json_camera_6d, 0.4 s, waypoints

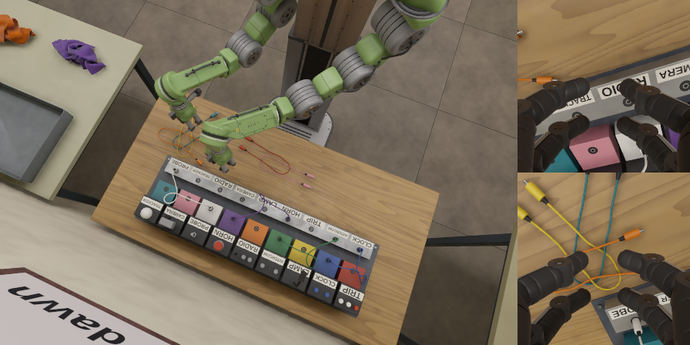R -269 -199 1158, 0 25 97, 73 66 -17, 23, tips 18 -20 147, 18 20 147, -18 20 146, -18 -20 147. L -142 -40 1120, -5 29 96, 72 67 -17, 24, tips 18 20 146, 18 -20 146, -18 -20 147, -18 20 146. Base. Camera 1237, 0 -25 -97
{"right": {"position": [-0.269, -0.199, 1.158], "rotation": [0.686, -0.706, 0.177, 0.727, 0.665, -0.171], "gripper": 0.023, "thumb": [0.018, -0.020, 0.147], "index": [0.018, 0.020, 0.147], "middle": [-0.018, 0.020, 0.146], "ring": [-0.018, -0.020, 0.147]}, "left": {"position": [-0.142, -0.040, 1.120], "rotation": [0.691, -0.682, 0.241, 0.721, 0.672, -0.166], "gripper": 0.024, "thumb": [0.018, 0.020, 0.146], "index": [0.018, -0.020, 0.146], "middle": [-0.018, -0.020, 0.147], "ring": [-0.018, 0.020, 0.146]}, "base": [0.000, 0.000, 0.000]}

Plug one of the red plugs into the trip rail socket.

{"right": {"position": [-0.272, -0.204, 1.160], "rotation": [0.687, -0.705, 0.178, 0.727, 0.665, -0.173], "gripper": 0.023, "thumb": [0.018, -0.020, 0.147], "index": [0.018, 0.020, 0.147], "middle": [-0.018, 0.020, 0.146], "ring": [-0.018, -0.020, 0.147]}, "left": {"position": [-0.145, -0.045, 1.120], "rotation": [0.691, -0.678, 0.249, 0.721, 0.671, -0.173], "gripper": 0.023, "thumb": [0.018, 0.020, 0.146], "index": [0.018, -0.020, 0.146], "middle": [-0.018, -0.020, 0.146], "ring": [-0.018, 0.020, 0.146]}, "base": [0.000, 0.000, 0.000]}
